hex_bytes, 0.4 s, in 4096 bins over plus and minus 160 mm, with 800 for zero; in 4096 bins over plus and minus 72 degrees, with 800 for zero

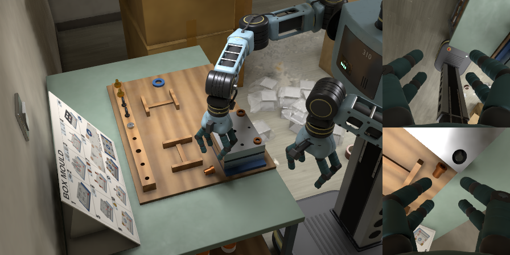R 38 915 887, -6 99 -11, 85 0 -53, 37, tips 19 -27 131, 19 26 132, -19 26 131, -19 -27 131. L 256 791 689, 1 100 0, -65 0 76, 61, tips 19 39 131, 19 -39 131, -19 -38 131, -19 38 131. Base. Camera 1037, -2 68 73, 100 4 0

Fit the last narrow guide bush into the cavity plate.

7AA76E93D84D812A9DAC8800800800800800800800800800800800800800800800800800800738800800800800800800800800800800800800800800800
